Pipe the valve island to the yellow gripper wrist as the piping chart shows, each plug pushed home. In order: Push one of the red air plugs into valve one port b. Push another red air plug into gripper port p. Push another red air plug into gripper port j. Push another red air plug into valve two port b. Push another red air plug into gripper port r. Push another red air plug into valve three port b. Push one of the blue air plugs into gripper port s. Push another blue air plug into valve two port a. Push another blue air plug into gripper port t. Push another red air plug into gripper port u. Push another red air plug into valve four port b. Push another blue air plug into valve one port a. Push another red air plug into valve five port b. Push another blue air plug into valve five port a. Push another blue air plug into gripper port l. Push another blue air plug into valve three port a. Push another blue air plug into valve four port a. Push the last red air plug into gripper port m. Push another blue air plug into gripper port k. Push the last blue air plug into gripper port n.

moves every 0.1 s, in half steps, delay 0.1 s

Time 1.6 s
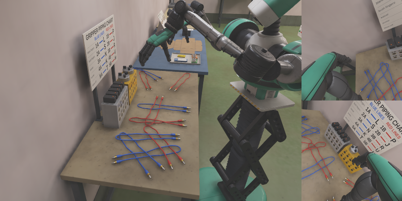C532 R544606591501600501403501477096t515488623i521606624m504606625r487607622l472604602e618616627 L506589475501600500597499523096t515512623i521394624m504394625r487393622l472396602e582570420

hold
E510498
E535494
E566489
E589485
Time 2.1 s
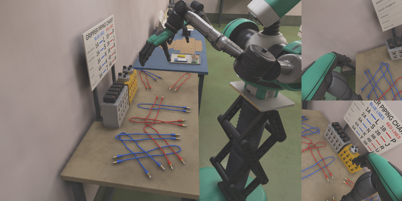C532 R544606591501600501403501477096t515488623i521606624m504606625r487607622l472604602e618616627 L506589475501600500597499523096t515512623i521394624m504394625r487393622l472396602e582570420

E590485
E568488
hold
hold
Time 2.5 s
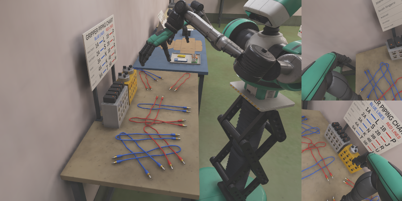C532 R544606591501600501403501477096t515488623i521606624m504606625r487607622l472604602e618616627 L506589475501600500597499523096t515512623i521394624m504394625r487393622l472396602e582570420

hold
hold
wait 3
R498500500
R492506498496500499500
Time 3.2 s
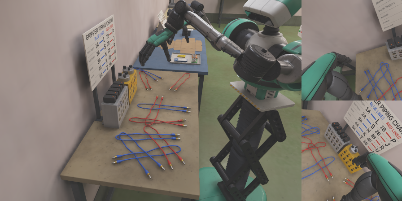C532 R544606591501600501403501477096t515488623i521606624m504606625r487607622l472604602e618616627 L506589475501600500597499523096t515512623i521394624m504394625r487393622l472396602e582570420

R481516494490498498500
R466528488484498498500e494516492
R453542483480498497500e488524489
R443556479476496497500e489526487
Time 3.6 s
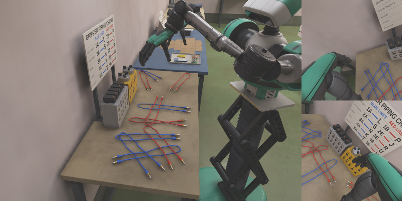C532 R538611588503599490403500476096t515488623i521606624m504606625r487607622l472604602e617619625 L506589475501600500597499523096t515512623i521394624m504394625r487393622l472396602e582570420

R438568473474496496500e487532485
R436578467472498498500e488534483
R436590458472500496500e488534481
R439598453474502496500e487534478
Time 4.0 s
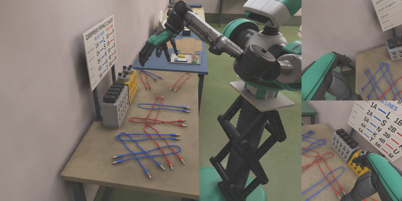C532 R525628580507595471404499474096t515488623i521606624m504606625r487607622l472604602e614625622 L505589475501600500597499523096t515512623i521394624m504394625r487393622l472396602e582570420

R444600448476502497500e487534476
R455600446479500495500e487534476
R463594446482500496500e487528478
R472584451486502497500e490524481
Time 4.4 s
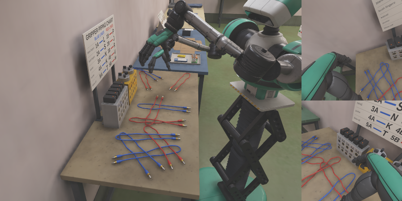C532 R515649568512589457404500473096t515488623i521606624m504606625r487607622l472604602e610631618 L505589475501600500597499523096t515512623i521394624m504394625r487393622l472396602e582570420

R483570457490502498500e493520484
R491552469494502499500e496514489
R494532480496500499500
R498514491
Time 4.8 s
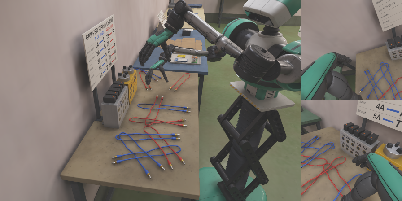C532 R513660561513587452403501474096t515488623i521606624m504606625r487607622l472604602e608634615 L505589475501600500597499523096t515512623i521394624m504394625r487393622l472396602e582570420

hold
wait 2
Ri499500500m500496500
Ri497500500m500476497r500484501l500495502
Ri496500500m501449480r500456492l502471507
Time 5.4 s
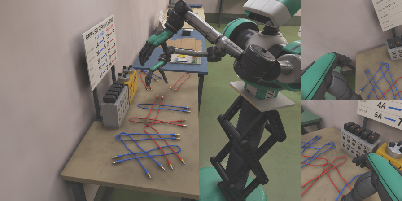C532 R513661561513587452403500474096t515488623i520606624m504599625r487603622l472603603e608634615 L506589475501600500597499523096t515512623i521394624m504394625r487393622l472396602e582570420

Ri495500500m502445456r502438465l506442491
Rm502466456r503452448l507442463
Rm501488473r502478457l505467455
Rl501493467
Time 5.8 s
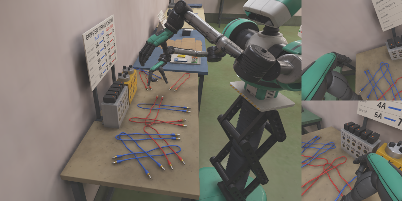C532 R513661561513587452403500474072t515488623i515605624m506545579r490540574l479538573e608634615 L506589475501600500597499523096t515512623i521394624m504394625r487393622l472396602e582570420

Rm500499495r500500495l500500489
Rr500500498l501500498
Rr500500498l501500498
L501502504504500499500
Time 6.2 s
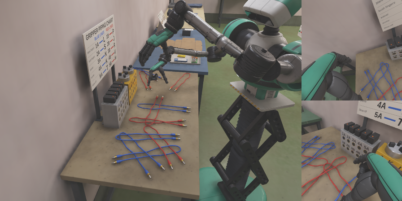C532 R513661561513587452403500474072t515488623i515605624m506544574r490539569l479539562e608634615 L505589475501600500597499523096t515512623i521394624m504394625r487393622l472396602e582570420

Rr500500498l500500498 L503506515511502498500
Rr500501499l500500499 L507514530521504497500
Rr500501499 L512520546532506493500e497520493
L517522559543506490500e498530489
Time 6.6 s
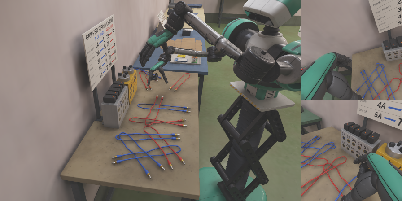C532 R513661561513587452403500474072t515488623i515605624m506544574r490540566l479539560e608634615 L507592482504599515598493520096t515512623i521394624m504394625r487393622l472396602e582573419

L523516571557504486500e499536487
L531510581568502481500e500546484
L539496587578502475500e502556484
L546476587587498469500e507558479
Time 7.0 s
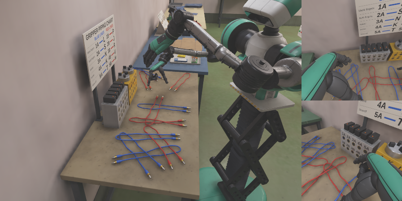C532 R513660561513587452403500474072t515488623i515605624m506544574r490540566l479539560e608634615 L512594498514584552596476512096t515512623i521394624m504394625r487393622l472396602e582582416

L548458577598494459500e512568476
L548432558606492449500e516576477
L542406532610490439500e521580478
L529392499615488428500e528582478
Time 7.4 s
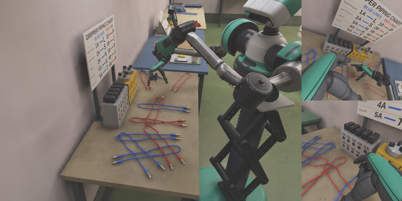C532 R513661561513587452403500474072t515488623i515605624m506544574r490540566l479539560e608634615 L523580514528522593584447488096t515512623i521394624m504394625r487393622l472396602e585597411

L511386460620488417500e536586478
L492390418622490409500e544586479
L473406379623492401500e552586481
L454438346625496395500e559584483
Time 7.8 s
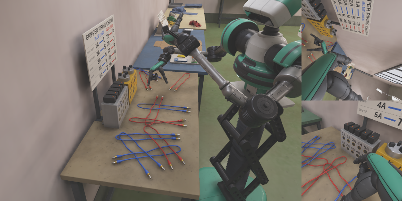C532 R513660561513587452403500474072t515488623i515605624m506544574r490540566l479539560e608634615 L523553503503433574548436440096t515512623i521394624m504394625r487393622l472396602e593614406

L442480322625500393500e565582484
L436526313626502391500e571576488
L442574314628504392500
L456614328627506396500
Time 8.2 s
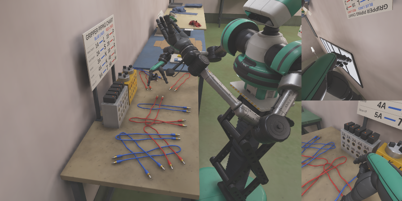C532 R513661561513587452403500474072t515488623i515605624m506544574r490540566l479539560e608634615 L508552463437422499515489402096t515512623i521394624m504394625r487393622l472396602e608628402

L473650350624506397500e586556493
L496674376619502400500
L519688402613498403500
L536688416603494409500e583526495
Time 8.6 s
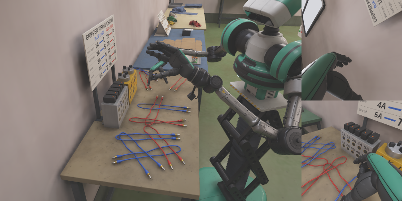C532 R513661561513587452403500474072t515488623i515605624m506544574r490540566l479539560e608634615 L505593429408517466537561430096t515512623i521394624m504394625r487393622l472396602e627637400

L547682423591488416500e577518495
L555672422581484424500e571508496
L561656424573482431500e563502494
L567634431566482437500e557496493
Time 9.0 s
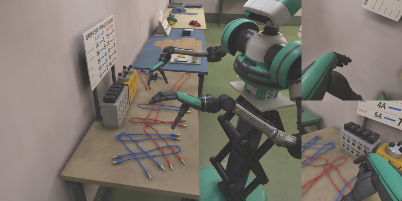C532 R513660561513587452403500474072t515488623i515605624m506544574r490540566l479539560e608634615 L517632414437577489577559476096t515512623i521394624m504394625r487393622l472396602e642639399

L573614441561482442500e551492491
L575590452555484449500e547488492
L574572464549486456500e543488493
L568556473544486461500e537488492
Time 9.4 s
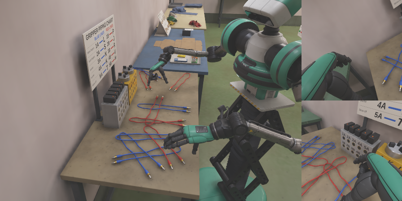C532 R513661561513587452403500474072t515488623i515605624m506544574r490540566l479539560e608634615 L532651406466593516594534503096t515512623i521394624m504394625r487393622l472396602e653638398

L561542477541488466500e530488493
L553530484535490473500e526488494
L544520488528492478500e522488495
L535514492521494482500e515490495
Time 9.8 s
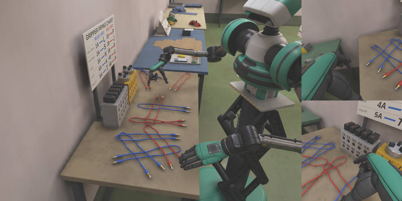C532 R513661561513587452403500474072t515488623i515605624m506544574r490540566l479539560e608634615 L545659403484590540598510517096t515512623i521394624m504394625r487393622l472396602e659635397

L524506493515496487500e511492496
L515504495510498492500e507494497
L507502497
hold
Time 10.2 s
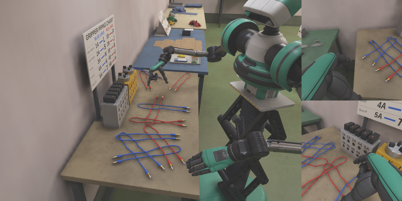C532 R513661561513587452403500474072t515488623i515605624m506544574r490540566l479539560e608634615 L550660402490587549598500520096t515512623i521394624m504394625r487393622l472396602e661634396

hold
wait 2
Lm500501500
Li498500500m500515500r500508501l500502501
Li496500500m500547485r500538496l502520507
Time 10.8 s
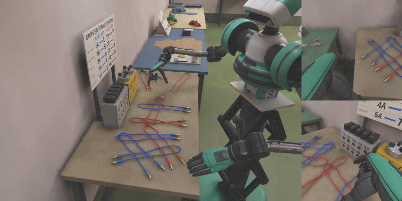C532 R513661561513587452403500474072t515488623i515605624m506544574r490540566l479539560e608634615 L550661402490587549598500520096t515512623i520394624m504403625r487398622l472397603e661634396

Li495500500m501555465r502563471l505552498
Lm502542453r502554450l507562471
Li498500500m502518464r502527451l505542452
Lr501505473l502513461
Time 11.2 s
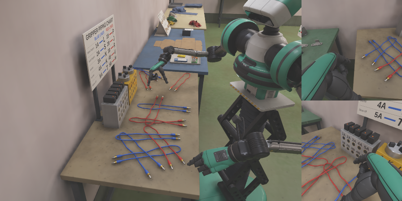C532 R513661561513587452403500474072t515488623i515605624m506544574r490540566l479539560e608634615 L550661402490587548598500520072t515512623i516396624m506455580r490460576l479462578e661634396

Ll500500485
Lr500499497l501500498
Lr500500498l501500498
Lr500500499l500499497
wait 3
